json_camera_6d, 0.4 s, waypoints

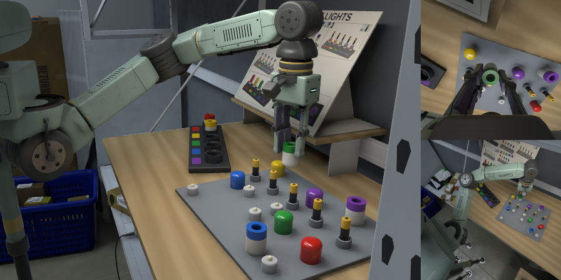R 165 11 799, 1 94 33, 66 24 -71, 30. Base. Camera 376, -1 -94 -33
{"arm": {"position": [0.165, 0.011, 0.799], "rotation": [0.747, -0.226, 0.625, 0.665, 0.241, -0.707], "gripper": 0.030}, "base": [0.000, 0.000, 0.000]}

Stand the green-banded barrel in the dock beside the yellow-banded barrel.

{"arm": {"position": [0.125, -0.041, 0.856], "rotation": [0.750, -0.221, 0.624, 0.662, 0.238, -0.711], "gripper": 0.020}, "base": [0.000, 0.000, 0.000]}
